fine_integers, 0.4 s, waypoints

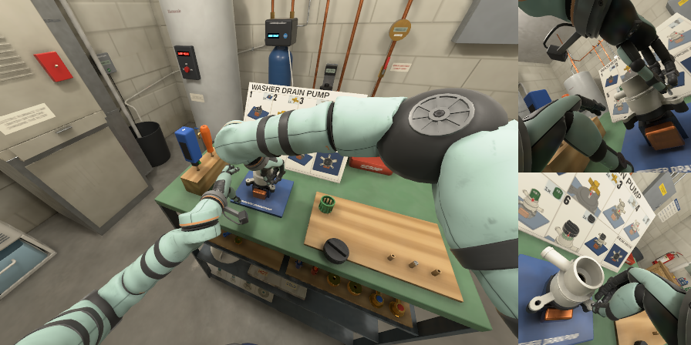R 546 53 103, -1 -1 -100, 65 -76 0, 4, tips 13 31 105, 20 47 105, 5 49 105. L 538 159 79, 62 -18 -76, -78 -25 -58, 81, tips 13 11 103, 20 -89 104, 6 -90 106. Base. Head 10 32. Camera 181 16 478, 72 14 -68, 17 -99 -3
54639,5282,10346,29412,10898,-121,412,1286,3139,10480,2012,4729,10474,529,4894,10490,53836,15867,7919,-20929,17295,-9240,8060,1277,1060,10300,2042,-8865,10446,567,-8983,10551,0,0,0,1697,5605

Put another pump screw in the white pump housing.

54757,5130,10296,29370,10988,-115,293,1328,3269,10422,1991,4636,10494,528,4842,10402,53852,15887,7900,-20921,17297,-9224,8060,1279,1060,10299,2038,-8874,10479,564,-8999,10549,-2,-42,7,1698,5602
